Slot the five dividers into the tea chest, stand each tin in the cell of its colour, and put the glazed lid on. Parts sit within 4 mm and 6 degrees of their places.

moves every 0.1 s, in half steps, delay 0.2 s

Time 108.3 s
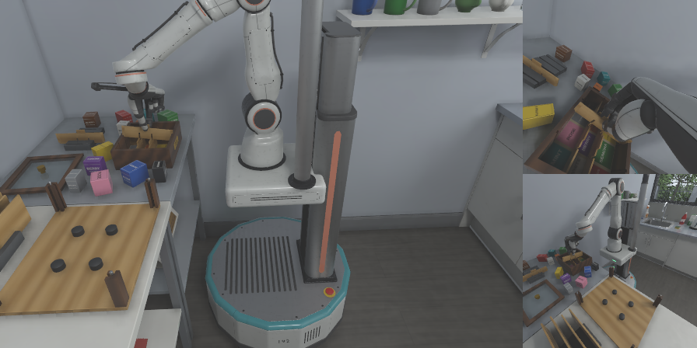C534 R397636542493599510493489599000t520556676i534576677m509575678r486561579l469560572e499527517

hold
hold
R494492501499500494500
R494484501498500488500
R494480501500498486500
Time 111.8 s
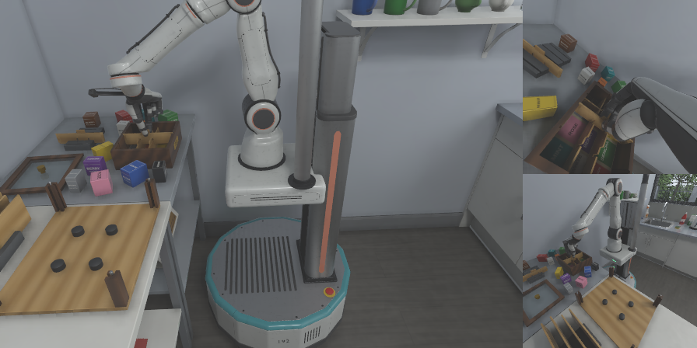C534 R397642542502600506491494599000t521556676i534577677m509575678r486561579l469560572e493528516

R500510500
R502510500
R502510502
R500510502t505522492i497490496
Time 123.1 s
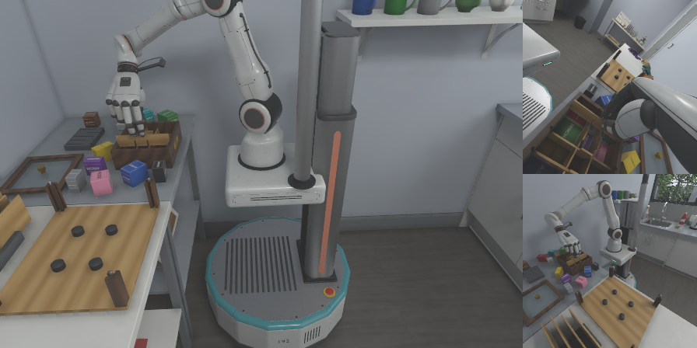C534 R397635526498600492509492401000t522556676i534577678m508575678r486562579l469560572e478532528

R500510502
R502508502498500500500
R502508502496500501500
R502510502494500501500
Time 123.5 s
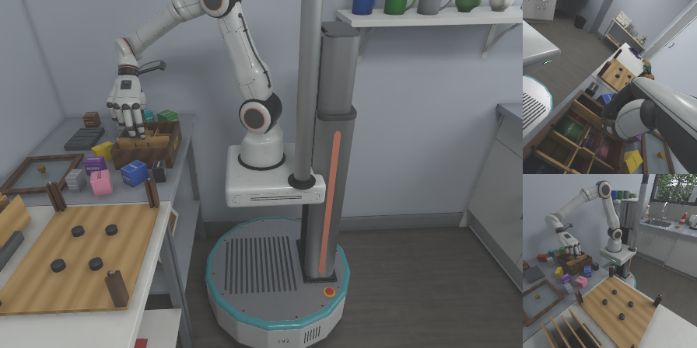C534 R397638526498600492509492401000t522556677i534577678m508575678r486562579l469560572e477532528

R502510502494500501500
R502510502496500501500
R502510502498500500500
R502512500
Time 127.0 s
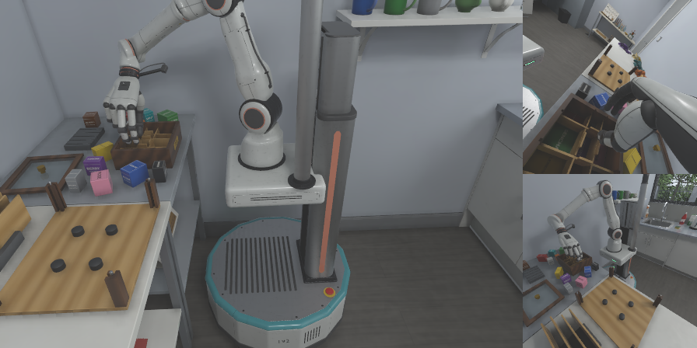C534 R395637522497599489497489401051t521531677i534603678m509603678r486557594l470556584e480531527

R469498429504558499500i500501500
R469498427504562501500
R469502429504560501500
R472504437504552499500
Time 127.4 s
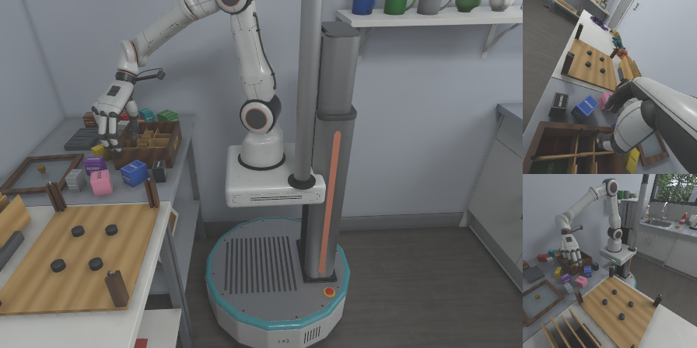C534 R389637510497600494463493407065t521524677i534609678m509610678r486557594l470556584e489528521

R475504445502548500500
R478506450502544502500
R480510454502538502500
R481514458502534500500
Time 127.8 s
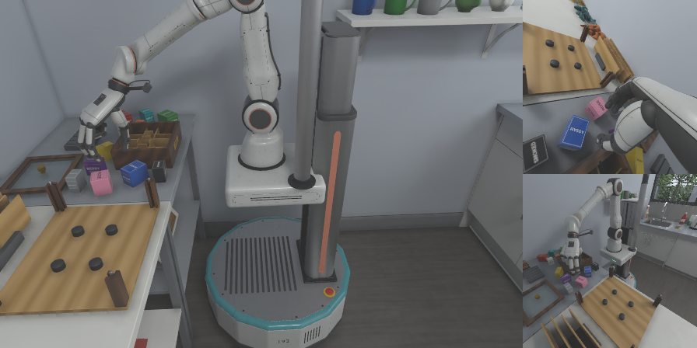C534 R382638494498600499425498434065t521523677i534610678m509610678r486557594l470556584e496527518

R484516466500528500500
R486518471500522502500
R491520479500518502500
R494516485500514500500
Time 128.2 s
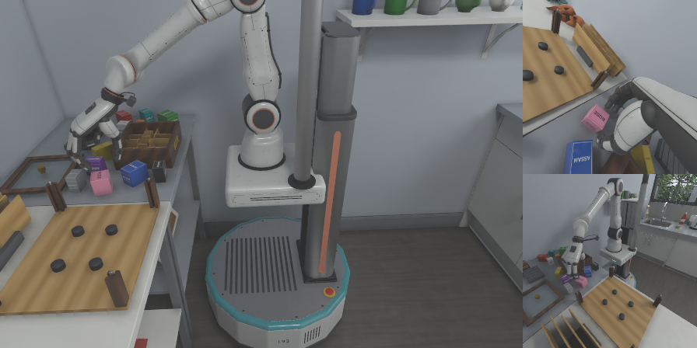C534 R377641485500600501410500456065t521523677i534610678m509610678r486557594l470556584e495527516

R497510490500508500500
R497504494500504502500
R500502498
hold
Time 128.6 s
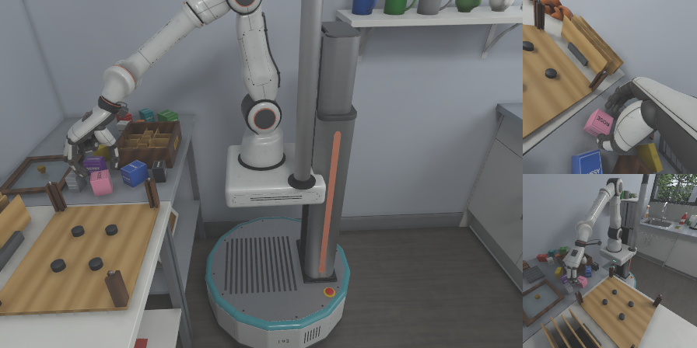C534 R375645482500600501406501466065t521523677i534610678m509610678r486557594l470556584e492528515

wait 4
R500498502
hold
hold
R500516502t500502500i500499500m500498500
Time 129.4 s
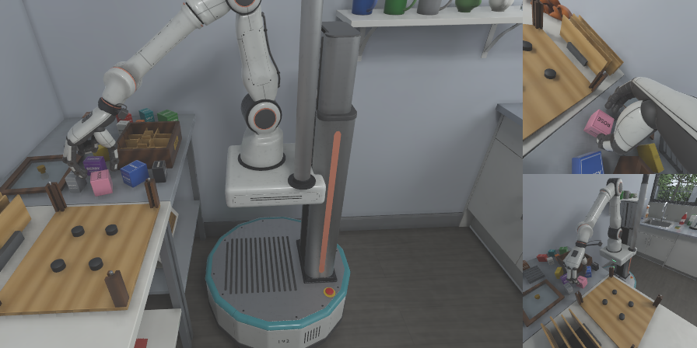C534 R375645481499600501406500467065t521523677i534610678m509610678r486557594l470556584e492528515

R498530502t500504500
R498526500t501510499i500495500m500495499r500500497l500500498
R500510500t500504500m500496500r500499500l500500501
R502502502500500500500t500507500i500491500m500491500r500500501
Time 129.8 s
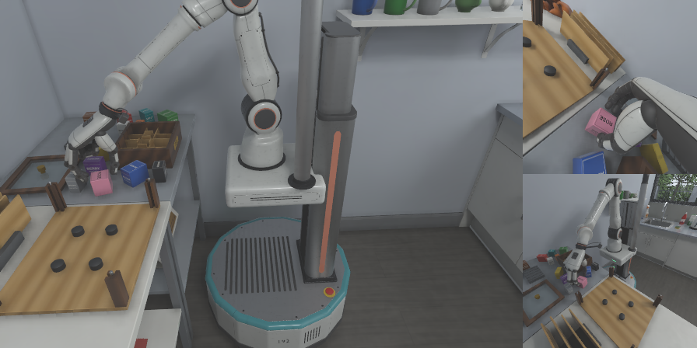C534 R374649481500600501406500467061t521526677i534609678m509608678r486557594l470556584e490528515

Rt499496500i500496500m500496500
Ri500495500m500501500
R502496502t500507499i500498500m500498499r500500499l500500499
R502482504t501518498i499494499m500493498r500500496l500500496
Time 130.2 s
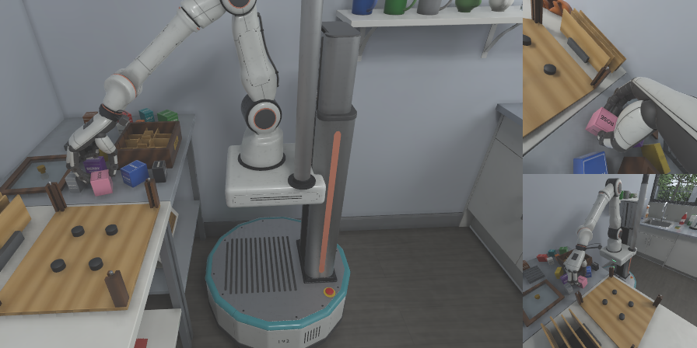C534 R374650481500600501406500467052t521528676i534602678m509602678r486557594l470556585e489528514

R503460512500502500500t502524496i499491498m500489497l501500496
R507426537500506500500i499489497r500500496l501501496
R511400567500510500500t501521495i499487497m499487497r500500496l501501496
R516400595500516500500m499488497r500500496
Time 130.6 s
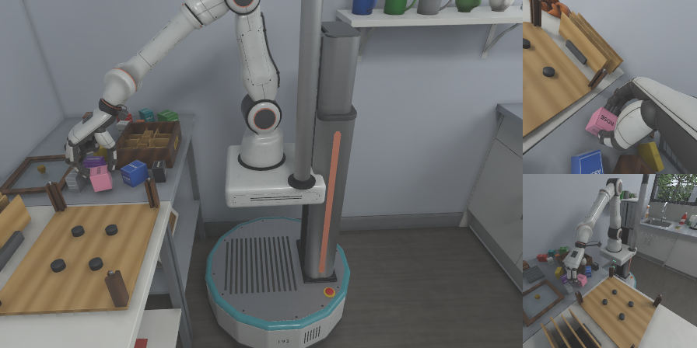C534 R375646482500600501406500467048t521532676i534601678m509601677r486557591l470556582e492528515

R521418616502520500500t502522495r500501496l500501497
R522450628502520498500r500501496l500501497
R522478630502522498500
R521506620502520498500r499501496l500501497
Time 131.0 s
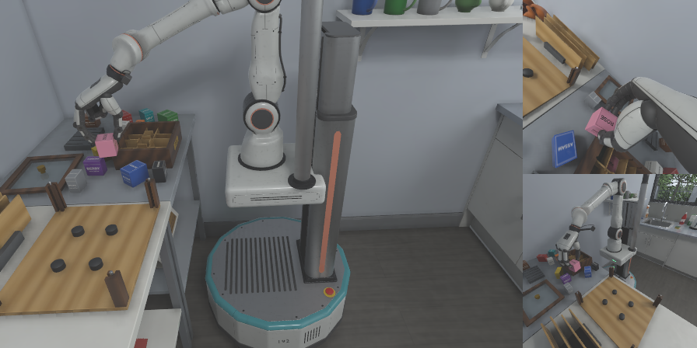C534 R378625505499600501402499480047t521532676i534600678m509600678r486558585l470557577e507527518

R520522608504518498500
R514526579504514498500
R510524551502508500500r500502498l500501498
R505514524502504500500
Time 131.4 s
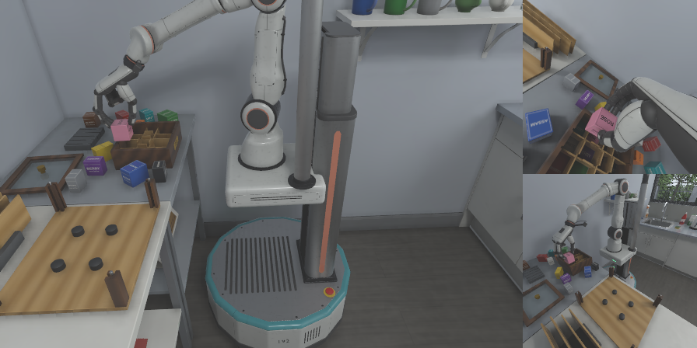C534 R382626527499600500400499492047t521532676i534600678m509600678r486558581l469559574e511527516

hold
hold
hold
R500502502506500499500
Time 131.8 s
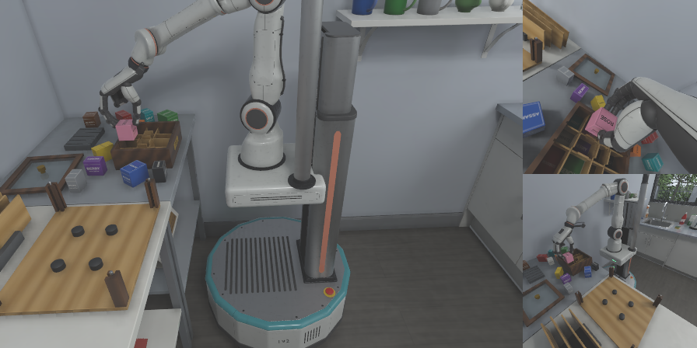C534 R384629534500600501400500497047t521532676i534600678m509600678r486560580l469560572e510527516

R500504502508500499500
R500512500
R502520500
R502530500
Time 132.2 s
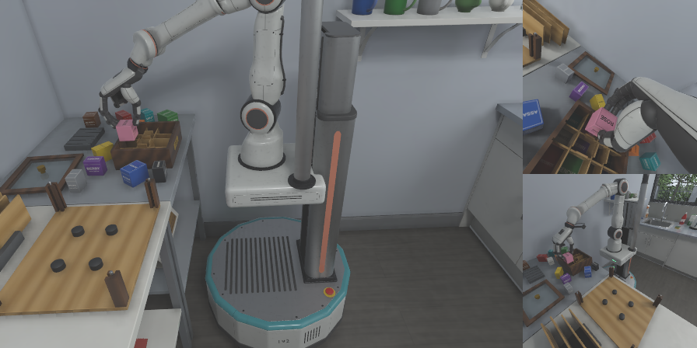C534 R383630534500600505400500497047t521532676i534600678m509600678r486560580l469560572e510527516

R502536500
R500534500
R500528500t501517497i499491499m500492498
R502520500t500506499i500497499m500497499
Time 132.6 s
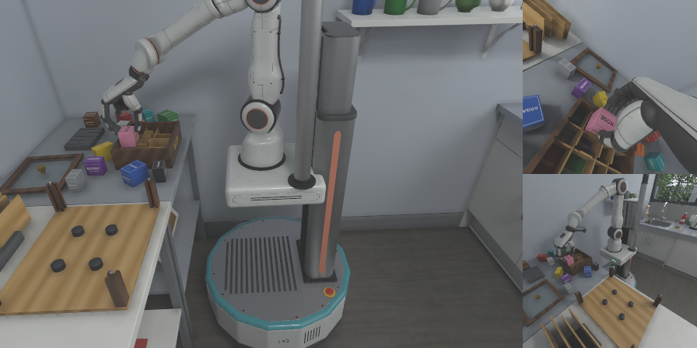C534 R384637534501600504400501497047t521532676i534600678m509600678r486560580l469560572e508527517

R502510502t500499500i500501500m500501500
Rt500499500i500501500m500501500
Rt500499500i500502500m500502500
R500498500t500498500i500503500m500502500
